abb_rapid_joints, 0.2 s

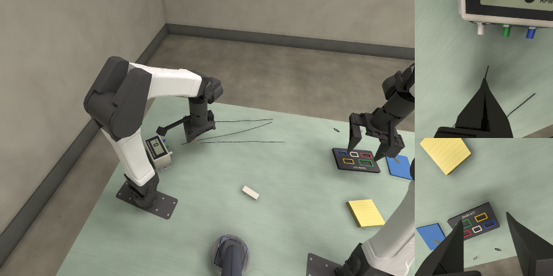R joints 1 28 71 84 89 -2, 397 -293 118, -6 2 -100, -4 100 3, 75. L joints 16 3 119 58 90 -30, 294 255 46, 0 0 -100, 72 69 0, 0. Camera -91 28 638, 57 23 -79, 37 -93 0
T_ROB_R: MoveAbsJ [0.7,28.2,70.8,84.5,88.6,-1.6], vmax, fine, tool0;
T_ROB_R: g_MoveTo 75.0;
T_ROB_L: MoveAbsJ [16.3,3.2,118.6,58.1,90.1,-29.9], vmax, fine, tool0;
T_ROB_L: g_MoveTo 0.0;

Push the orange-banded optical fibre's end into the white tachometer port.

T_ROB_L: MoveAbsJ [14.7,-1.4,123.2,57.8,90.1,-27.5], vmax, fine, tool0;
